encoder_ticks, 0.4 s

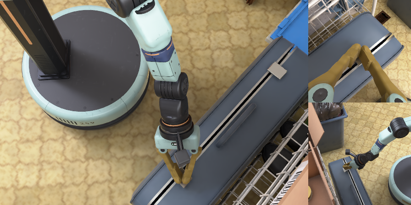R joints 57 91 62 -126 21 -13, 264 -433 483, 9 -68 -73, -97 12 -23, 0. Torso joints 484. Camera 197 -518 1267, 2 31 -95, 100 -6 0
2694,3078,2758,613,2293,1903,0,484

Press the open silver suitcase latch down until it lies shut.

2697,3124,2717,603,2294,1912,0,484
